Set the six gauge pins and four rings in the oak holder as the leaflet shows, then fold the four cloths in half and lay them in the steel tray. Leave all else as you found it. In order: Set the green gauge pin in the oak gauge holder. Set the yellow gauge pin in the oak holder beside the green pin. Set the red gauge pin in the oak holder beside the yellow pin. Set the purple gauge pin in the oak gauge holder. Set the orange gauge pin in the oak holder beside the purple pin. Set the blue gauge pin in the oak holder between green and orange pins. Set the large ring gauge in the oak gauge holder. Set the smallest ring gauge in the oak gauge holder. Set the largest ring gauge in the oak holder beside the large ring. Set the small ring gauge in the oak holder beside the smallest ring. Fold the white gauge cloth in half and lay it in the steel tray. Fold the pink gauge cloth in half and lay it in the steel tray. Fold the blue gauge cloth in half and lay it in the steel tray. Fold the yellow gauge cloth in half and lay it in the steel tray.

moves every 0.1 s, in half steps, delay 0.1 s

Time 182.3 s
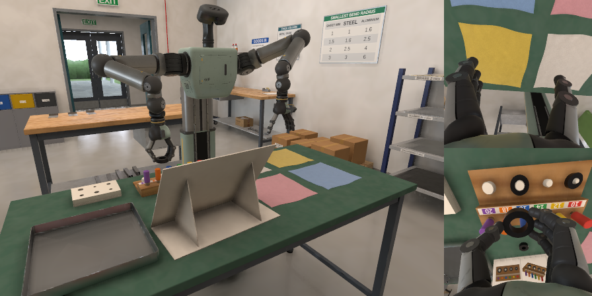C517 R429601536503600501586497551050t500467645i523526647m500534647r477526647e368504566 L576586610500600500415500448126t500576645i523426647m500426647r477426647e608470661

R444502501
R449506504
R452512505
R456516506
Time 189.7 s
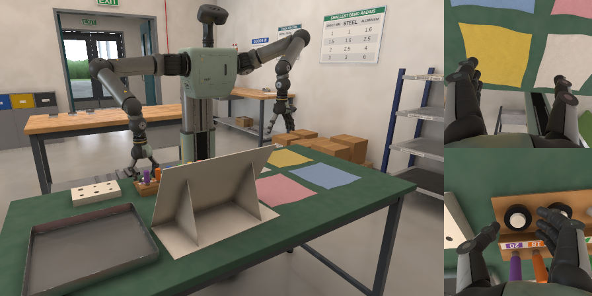C517 R409622539503600501586497551064t500459645i523539647m500540646r477539647e360508576 L576586610500600500415500448126t500576645i523426647m500426647r477426647e608470661

R502458501
R504454501
R509450502t500501500i500499500m500499500
R513448501
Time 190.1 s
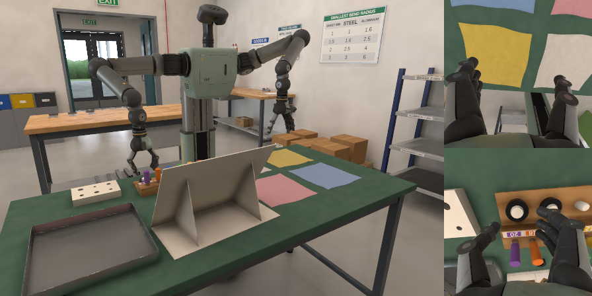C517 R410613538503600501586497551064t500459645i523539647m500540646r477539647e358507579 L576586610500600500415500448126t500576645i523426647m500426647r477426647e608470661

R516450500
R518454497
R522466496m500499500r500499500
R526478495
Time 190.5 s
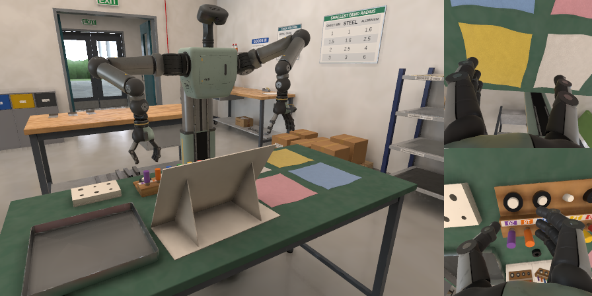C517 R414602537503600500586497551062t500459645i523539647m500539646r477539647e358506579 L576586610500600500415500448126t500576645i523426647m500426647r477426647e607470661

R532488487
R539494477t500501500i500499500m500499500
R548498464t500504500i500498500m500498500r500498500
R557500451t500501500i500499500m500499500r500499500
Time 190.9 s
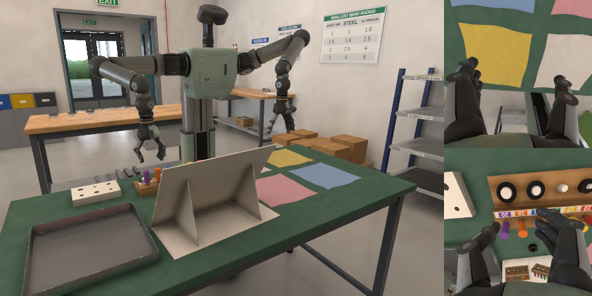C517 R421600533503600501586497551061t500459645i523539647m500539647r477539647e362505573 L576586610500600500415500448126t500576645i523426647m500426647r477426647e607470661

R559500444
R561500443t500500499
R562498445
R558498448
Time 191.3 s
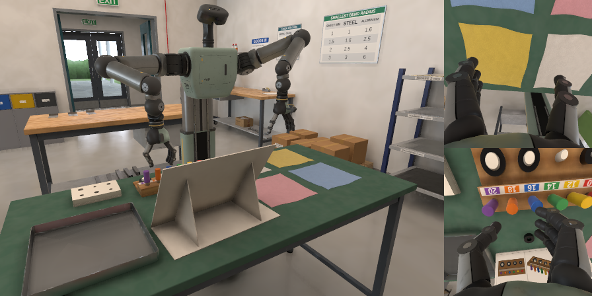C517 R434601520502600501586497551059t500461645i523538647m500538647r477538647e374505560 L576586610500600500415500448126t500576645i523426647m500426647r477426647e607470661

R554504454e564494455
R552508456
R552512454t500501501i500499500m500499500r500499500
R551520451
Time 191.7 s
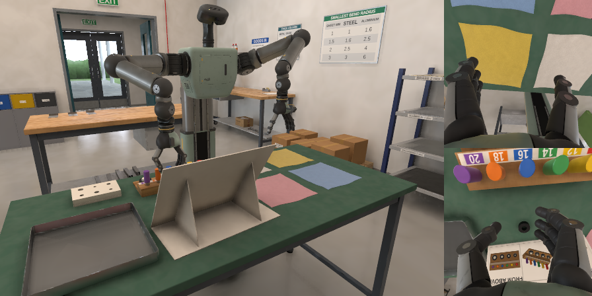C517 R446602509502600501586498551059t500461644i523538647m500538647r477538647e388504550 L576586610500600500415500448126t500576645i523426647m500426647r477426647e607470661

R549526451
R546528456t500501500m500499500r500499500
R539530462500500500500
R531530469
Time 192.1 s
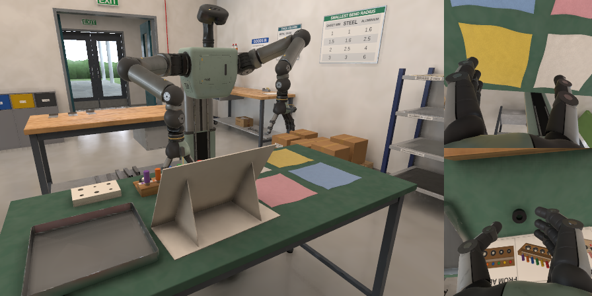C517 R457609498502600501586497551058t500462645i523537647m500537647r477537647e404507544 L576586610500600500415500448126t500576645i523426647m500426647r477426647e608470661

R521530478
R515530486
R505526495
R500520500
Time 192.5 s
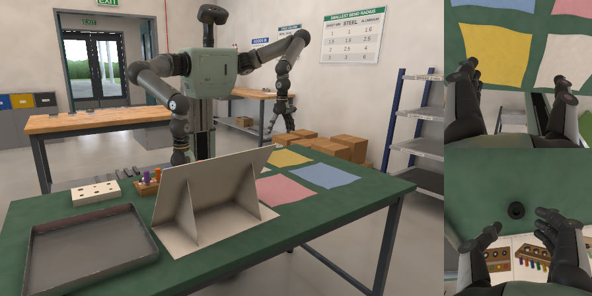C517 R461616493502600501586497551057t500462645i523537647m500537647r477537647e414511541 L576586610500600500415500448126t500576645i523426647m500426647r477426647e608470661

R499514502
R499508502
hold
hold
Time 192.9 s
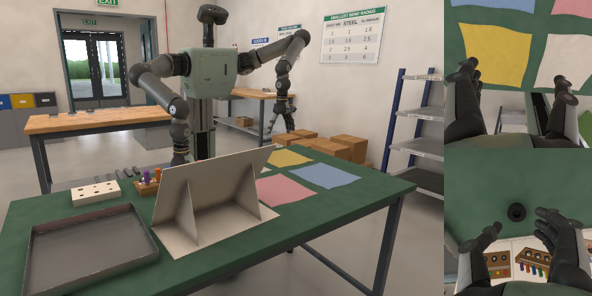C517 R461619493502600501586498551057t500462645i523537647m500537647r477537647e415513541 L576586610500600500415500448126t500576645i523426647m500426647r477426647e608470661

hold
R499502502
R499506502
R497512503
R497516503
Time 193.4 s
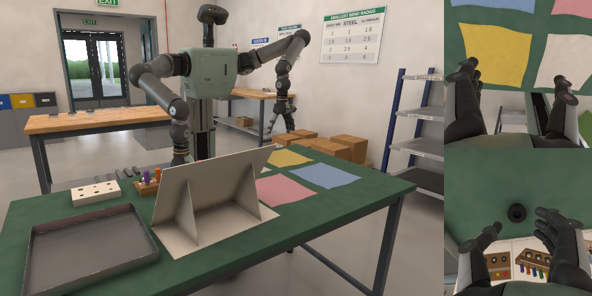C517 R461620493502600501586498551057t500462645i523537647m500537647r477537647e415514541 L576586610500600500415500448126t500576645i523426647m500426647r477426647e608470661

R497520503
R499522502
R499524504e518508497
R499524504e518510497
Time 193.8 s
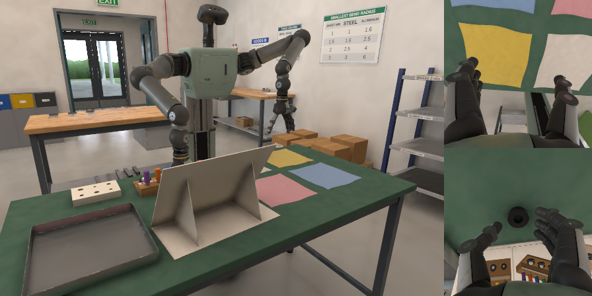C517 R460625493502600501586498551057t500462645i523537647m500537647r477537647e416516541 L576586610500600500415500448126t500576645i523426647m500426647r477426647e608470661

R501520502
R499518502
R499514502
R499508502
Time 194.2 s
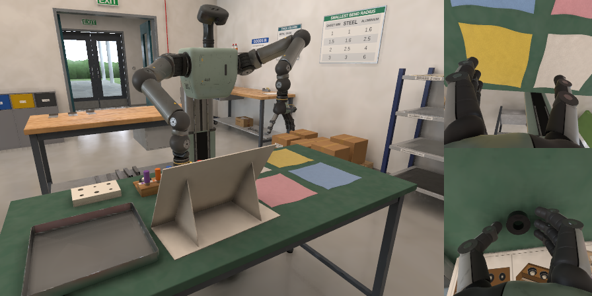C517 R460630493502600501586498551057t500462645i523537647m500537647r477537647e418519541 L576586610500600500415500448126t500576645i523426647m500426647r477426647e608470661

R501502502
hold
hold
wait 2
Rt500503500i500496500m500496500r500496500
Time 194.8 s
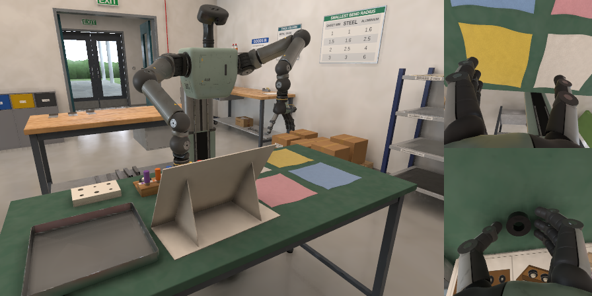C517 R460631493502600501586498551057t500462645i523537647m500537647r477537647e419519541 L576586610500600500415500448126t500576645i523426647m500426647r477426647e608470661

Rt500505500i500495500m500495500r500495500
Ri500495500m500495500r500494500
Rt500505500i500494500m500495500r500494500
Rt500505500i500494500m500495500r500494500
Rt500505500i500494500m500495500r500494500
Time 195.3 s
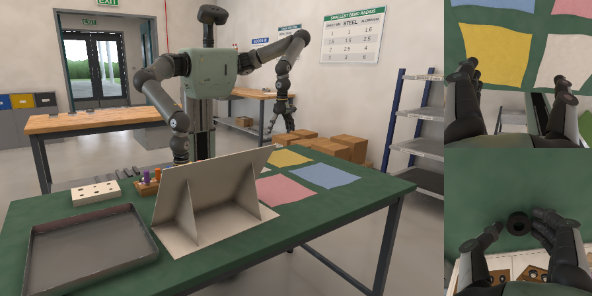C517 R460631493502600501586498551049t500465645i523532647m500532647r477531647e419519541 L576586610500600500415500448126t500576645i523426647m500426647r477426647e608470661

Rt500505500i500494500m500499500r500494500
Rt500505500i500494500r500494500
Rt500506500i500494500m500501500r500494500
Ri500494500r500494500
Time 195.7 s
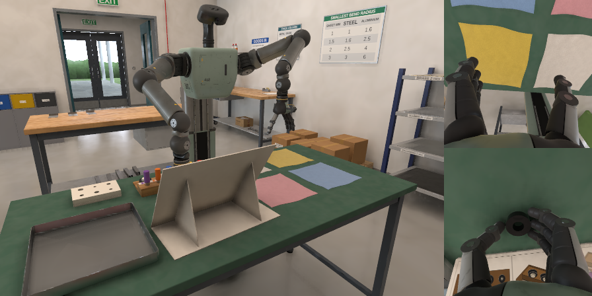C517 R461631493502600501586498551044t500468645i523525647m500530647r477524647e419519541 L576586610500600500415500448126t500576645i523426647m500426647r477426647e608470661

Rt500506500i500494500r500494500
Rt500506500i500494500r500494500
Rt500506500i500494500r500494500
Rt500503499i500498499m500498500r500498499
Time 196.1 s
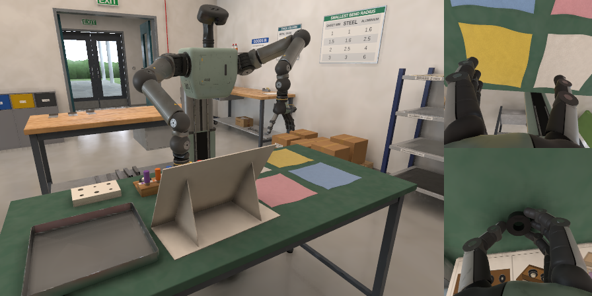C517 R460631493502600501586498551042t500471646i523519647m500530647r477518647e419519541 L576586610500600500415500448126t500576645i523426647m500426647r477426647e608470661

Rt500507498i500496498m500496499r500497498
Rt500512496i500494497m500494498r500495497
Rt500513496
Ri500494498m500495499r500495498
hold
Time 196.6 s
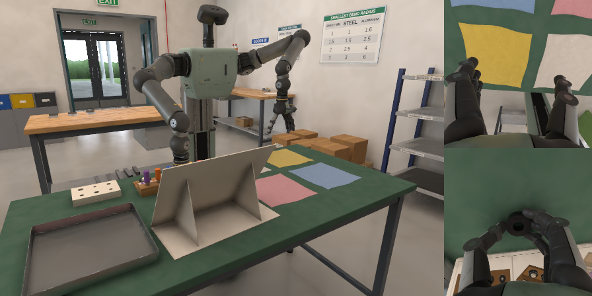C517 R460631493502600501586498551039t500472645i523517647m500529646r477516646e419519541 L576586610500600500415500448126t500576645i523426647m500426647r477426647e608470661

hold
R501492504
R499484504
R498470501
R498462501
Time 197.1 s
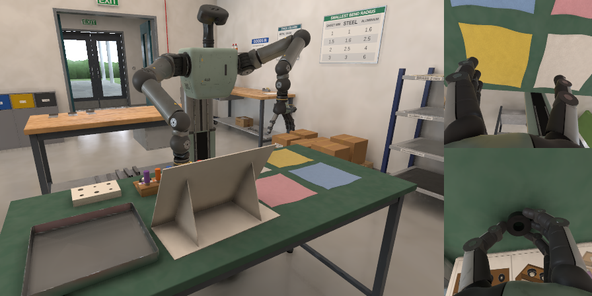C517 R461630493502600501586498551039t500472645i523517647m500529646r477516646e418519541 L576586610500600500415500448126t500576645i523426647m500426647r477426647e608470661

R499456502
R499456504
R498450509
R494450516
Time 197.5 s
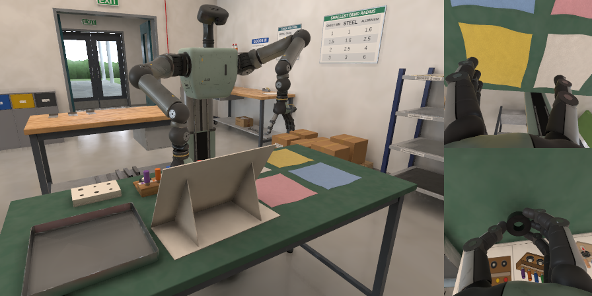C517 R461621493502600501586498551039t500472645i523517647m500529646r477516646e415514541 L576586610500600500415500448126t500576645i523426647m500426647r477426647e608470661

R491444525
R486440537
R484442546
R485448550
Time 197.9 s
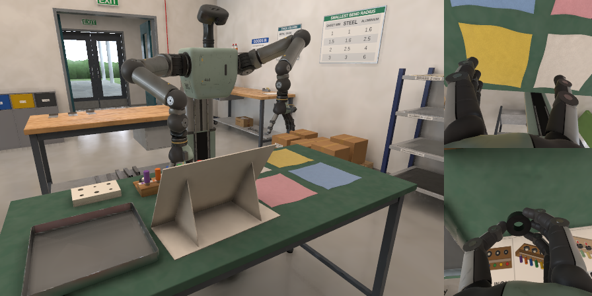C517 R459610498502600501586498551039t500472645i523517647m500529646r477516646e406508543 L576586610500600500415500448126t500576645i523426647m500426647r477426647e608470661

R486460554e462480513
R486474556e466484512
R484486561
R481494566
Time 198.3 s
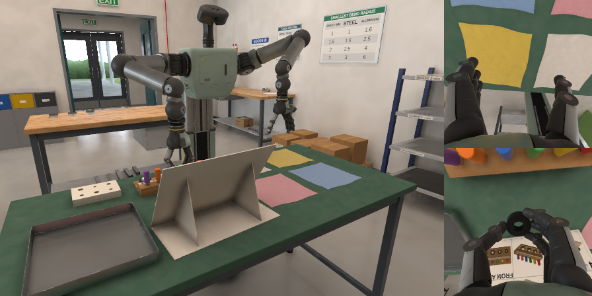C517 R455601509502600500586498551039t500472645i523517647m500529646r477516646e396504546 L576586610500600500415500448126t500576645i523426647m500426647r477426647e608470661

R479496572
R476498579
R473498582
R474498584
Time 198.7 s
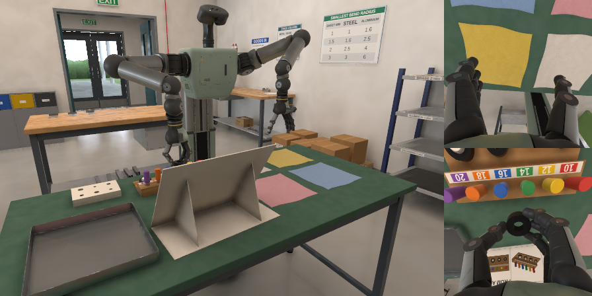C517 R451601525502600501586498551039t500472645i523517647m500529646r477516646e386505552 L576586610500600500415500448126t500576645i523426647m500426647r477426647e608470661

R476498579
R478498577
R485498564
R490498555
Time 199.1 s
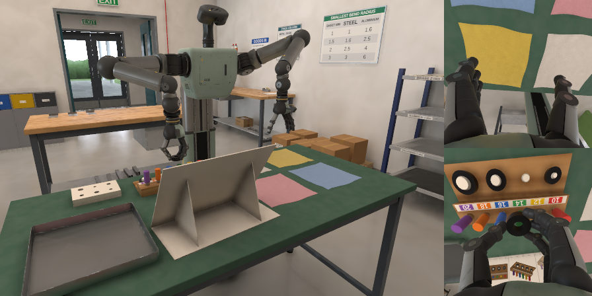C517 R445601542502600500586498551039t500472645i523517647m500529646r477516646e377506558 L576586610500600500415500448126t500576645i523426647m500426647r477426647e608470661

R493502543
R498506538e498498501
R499512534e501496498
R498518530e502506499
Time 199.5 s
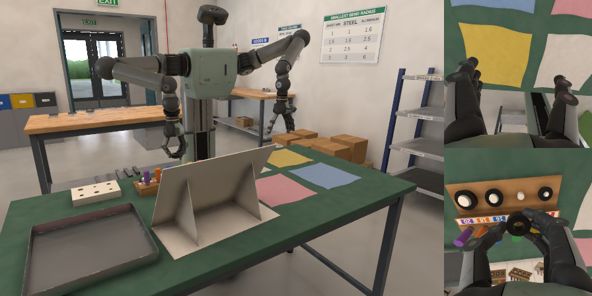C517 R444602552503600501586497551039t500472645i523517647m500529646r477516646e374506560 L576586610500600500415500448126t500576645i523426647m500426647r477426647e607470661

R497524526e502512499
R496526522e507506496
R498526515e507510496
R501526510e507508494
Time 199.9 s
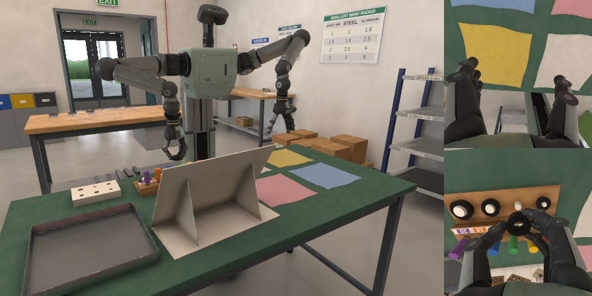C517 R443607557502600501586498551039t500472645i523517647m500529646r477516646e374507560 L576586610500600500415500448126t500576645i523426647m500426647r477426647e608470661

R500526506e509506493
R499520504e509508495
R499514502
R501508502
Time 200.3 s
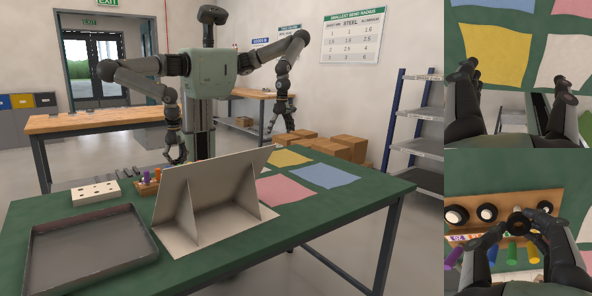C517 R443614559502600501586498551039t500472645i523517647m500529646r477516646e376510559 L576586610500600500415500448126t500576645i523426647m500426647r477426647e607470661

hold
hold
hold
R499500502
R499504502
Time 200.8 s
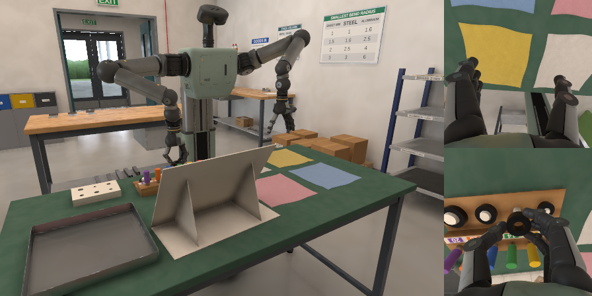C517 R443614558502600501586497551039t500472645i523517647m500529646r477516646e376510559 L576586610500600500415500448126t500576645i523426647m500426647r477426647e607470661

R499510502
R500516500
R500518500
R501520502
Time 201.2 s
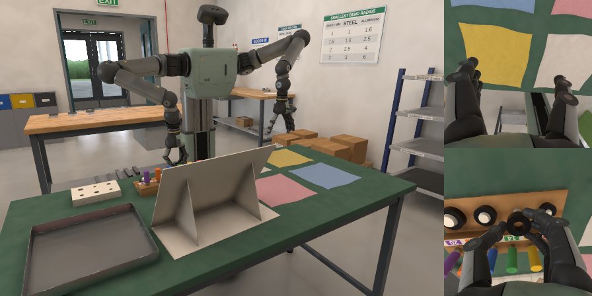C517 R443617558502600501586497551039t500472645i523517647m500529646r477516646e376511559 L576586610500600500415500448126t500576645i523426647m500426647r477426647e607470661

R499520502
R499516502
R499510502
R501506502
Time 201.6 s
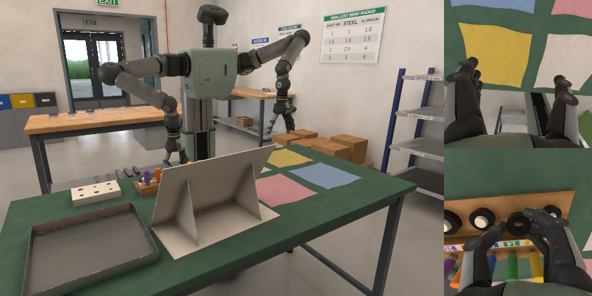C517 R443622558502600501586497551039t500472645i523517647m500529646r477516646e377513558 L576586610500600500415500448126t500576645i523426647m500426647r477426647e607470661

hold
hold
R501498502
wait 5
R501500502
R501504502
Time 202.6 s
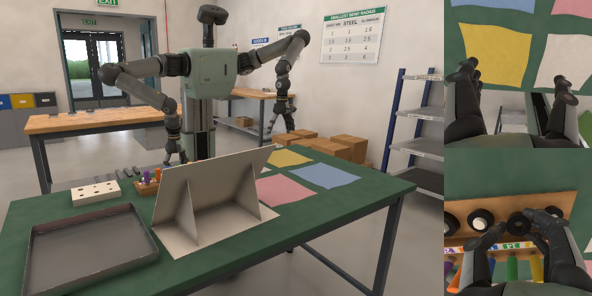C517 R443623558502600501586497551039t500472645i523517647m500529646r477516646e378513558 L576586610500600500415500448126t500576645i523426647m500426647r477426647e607470661

R499504502
R500504500
R501504502
R501504502
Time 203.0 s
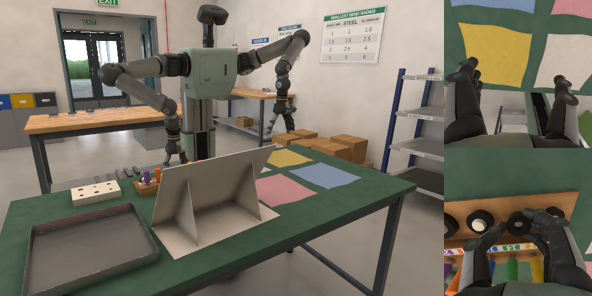C517 R443624558502600501586497551039t500472645i523517647m500529646r477516646e378514557 L576586610500600500415500448126t500576645i523426647m500426647r477426647e607470661

R501506502
R501508502
R501510502
R501510502
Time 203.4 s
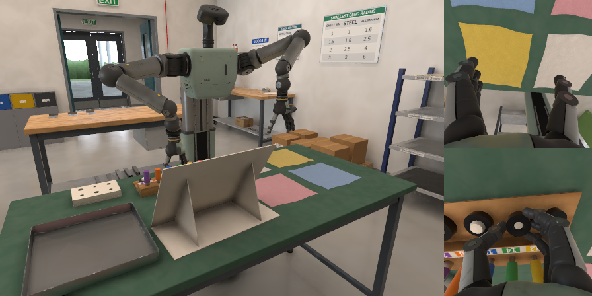C517 R443626558502600501586497551039t500472645i523517647m500529646r477516646e379514557 L576586610500600500415500448126t500576645i523426647m500426647r477426647e607470661

R501508502
R500506500
hold
hold
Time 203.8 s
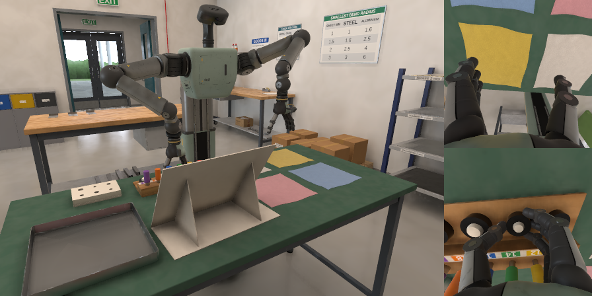C517 R443628558502600501586497551039t500472645i523517647m500529646r477516646e379515557 L576586610500600500415500448126t500576645i523426647m500426647r477426647e607470661

R501500502t500508498i500495498m500495499r500497499
Rt500503500i500498500m500498500r500499500
Rt500499500i500501500m500501500r500501500
hold
Rt500499500i500501500m500501500r500501500
Rt500499500i500501500m500501500r500501500
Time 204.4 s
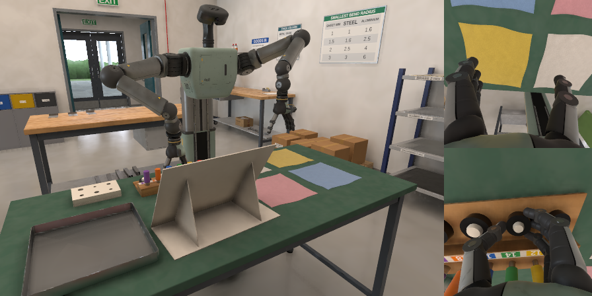C517 R443628558502600501586498551041t500471645i523518647m500530646r477517647e380515557 L576586610500600500415500448126t500576645i523426647m500426647r477426647e607470661

Rt500497500i500503500m500503500r500504500
Rt500492500i500509500m500507500r500510500
Rt500490500i500514499m500507500r500513500
Rt500489500m500504500r500512500
Rt500491500i500507500m500501500
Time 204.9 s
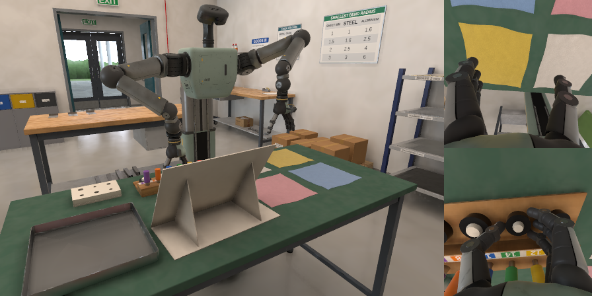C517 R443629558502600501586498551051t500466645i523526647m500536646r477526647e380515557 L576586610500600500415500448126t500576645i523426647m500426647r477426647e607470661

Rm500499500
Rm500498500
Rm500497500
Rt500498500m500497500
hold
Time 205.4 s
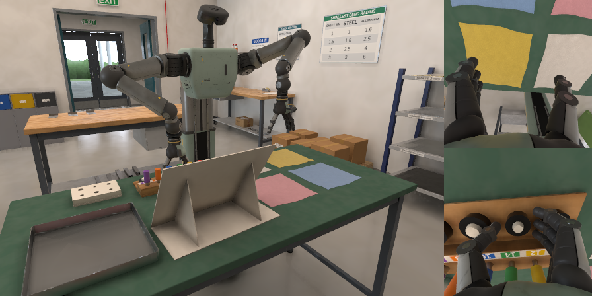C517 R443629558502600501586498551056t500460645i523533647m500534646r477533647e380515557 L576586610500600500415500448126t500576645i523426647m500426647r477426647e608470661

Rt500499501
R498498501
R498492501t500499501
R499484502t500499500
R501472502t500499500
R501464502t500502500
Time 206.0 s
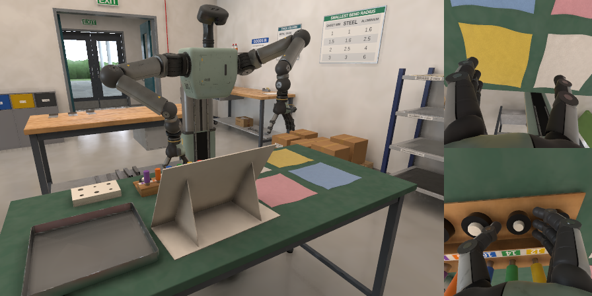C517 R443627558502600501586498551055t500460645i523533647m500534647r477533647e379515557 L576586610500600500415500448126t500576645i523426647m500426647r477426647e607470661

R501460502t500504500
R501458502t500503500i500501500m500501500r500502500
R504456505
R508450508t500499500i500503500m500503500r500503500
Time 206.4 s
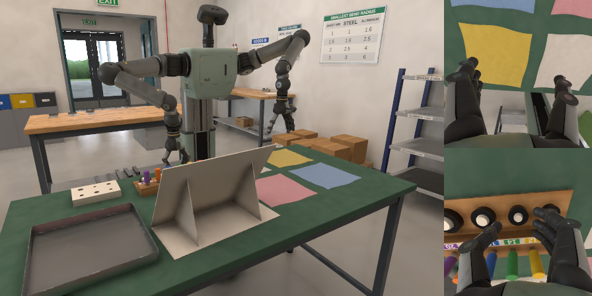C517 R443619558502600501586497551053t500463645i523533647m500534647r477533647e376512559 L576586610500600500415500448126t500576645i523426647m500426647r477426647e607470661

R513446511i500503500e506478492
R518442512i500502500
R520442513t500497500i500503500m500503500r500503500
R521450515t500499500i500502500m500502500r500502500
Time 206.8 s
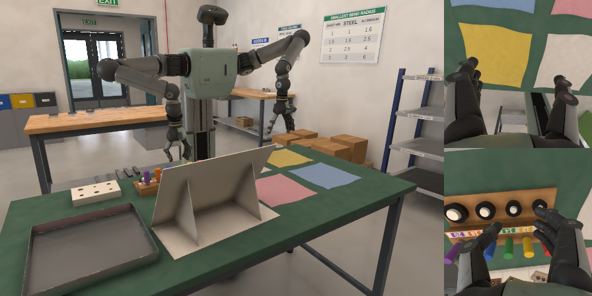C517 R446607560503600501586497551056t500462645i523536647m500536646r477536647e377508558 L576586610500600500415500448126t500576645i523426647m500426647r477426647e607470661

R516462512t500496500i500504500m500504500r500504500
R508474508
R504486505
hold
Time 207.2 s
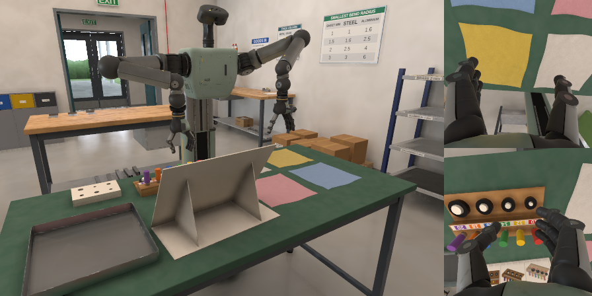C517 R449599562503600501586497551062t500459645i523539647m500539646r477539647e379505557 L576586610500600500415500448126t500576645i523426647m500426647r477426647e607470661

hold
R501500502
Lt500498500i500502500m500502500r500502500
R503498503500498500500 L499500502500498500500t500496502i500502501m500502501r500502501
R504498505500496500500 L496500501500496500500t500499500i500501500m500501500r500501500e506512498
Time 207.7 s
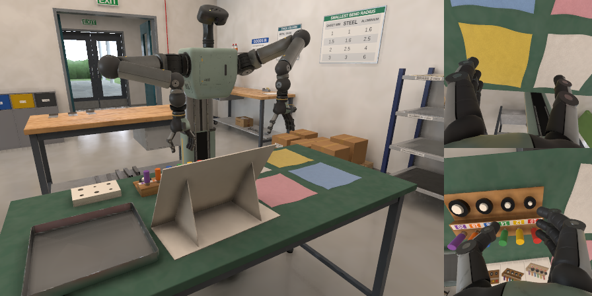C517 R449598562503600501586497551064t500458645i523540647m500540646r477540647e379505556 L576586610500600500415500448126t500575645i523427647m500427647r477427647e607470661

R508498506500494500500 L494500502500494500500t500499500e508520500
R512500507500490500500 L492502502500490500500t500492502i500504501m500504501r500504501e508520498
R515498508498486501500 L490502501500488500500t500500499i500501500m500501500r500501500e504518493
R517498510498486501500 L486504502500486500500t500498499i500503500m500503500r500503500e504518491
